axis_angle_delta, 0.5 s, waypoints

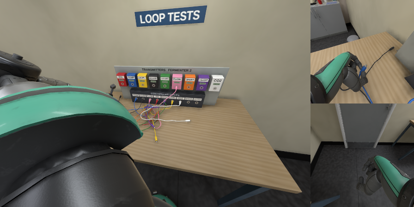R 419 -418 177, 38 26 -89, 26 -95 -17, 10, tips 18 29 106, 18 65 108, 7 43 74, -10 40 66, -22 39 59. L 187 726 56, 47 22 -86, 59 -80 12, 1, tips 20 -34 106, 19 -56 107, 6 -45 63, -10 -43 56, -22 -42 50. Base. Head 51 37. Camera 87 68 559, 45 63 -64, 78 -62 -6

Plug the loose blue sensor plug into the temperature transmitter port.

right position: 0.0 0.0 0.0; gripper: 1.0; thumb: 0.0 0.0 0.0; index: 0.0 0.0 0.0; middle: 0.0 0.0 0.0; ring: 0.0 0.0 0.0; little: 0.0 0.0 0.0
left position: 1.9 0.7 -5.7; rotation: 0.84 0.54 0.11 6.7; gripper: 0.0; thumb: -0.2 -1.3 -0.7; index: 0.2 1.2 -0.7; middle: 0.0 0.0 0.0; ring: 0.0 0.0 0.0; little: 0.0 0.0 0.0
base: 0.0 0.0 0.0
